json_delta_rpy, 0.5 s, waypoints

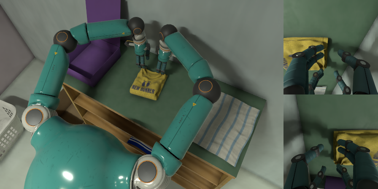R 615 -52 911, 6 10 -99, -99 -7 -7, 36, tips 0 -27 145, 12 26 146, -12 26 146. L 611 43 912, 9 -10 -99, 99 7 8, 36, tips 0 27 146, 12 -26 147, -12 -26 147. Base. Camera -59 -319 1758, 47 29 -83, 44 -90 -6

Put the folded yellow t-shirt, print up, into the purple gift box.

{"right": {"position": {"x": -41.3, "y": -1.5, "z": 17.8}, "rotation": {"roll": -0.1, "pitch": -0.2, "yaw": 0.0}, "grip": 0.36, "thumb": {"thumb_x": 0.0, "thumb_y": -5.8, "thumb_z": 0.0}, "index": {"index_x": 0.0, "index_y": 5.3, "index_z": 0.1}, "middle": {"middle_x": 0.0, "middle_y": 5.6, "middle_z": 0.1}}, "left": {"position": {"x": -41.7, "y": -2.6, "z": 18.1}, "rotation": {"roll": 0.0, "pitch": -0.6, "yaw": 0.0}, "grip": 0.36, "thumb": {"thumb_x": 0.0, "thumb_y": 5.8, "thumb_z": 0.0}, "index": {"index_x": 0.0, "index_y": -5.1, "index_z": 0.1}, "middle": {"middle_x": 0.0, "middle_y": -5.3, "middle_z": 0.0}}, "base": {"forward": 0.1, "left": -0.1, "turn_left": 0.0}}
